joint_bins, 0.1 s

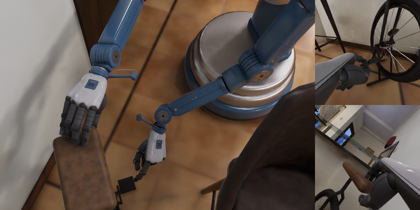R joints 53 -1 -60 59 61 -7 -18, 915 310 698, 48 57 -67, 42 52 74, 65, tips 21 23 176, 29 108 178, 6 110 178, -18 106 173, -39 128 155. L joints 12 0 -7 54 -56 -43 135, 763 309 205, 59 -10 -80, -17 -99 0, 0, tips 46 -111 134, 39 -151 174, 8 -57 91, -14 -53 84, -31 -53 77. Torso joints 155. Camera 890 752 1708, -20 -40 -89, -91 41 2

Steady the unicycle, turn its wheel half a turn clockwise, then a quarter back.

128 128 128 128 128 128 128 94 128 128 128 128 128 128 128 128 128 128 128 128 128 128 128 126 128 128 135 132 126 121 0 128 128 128 128 127 127 128 128 128 128 128 128 128 128 128 128
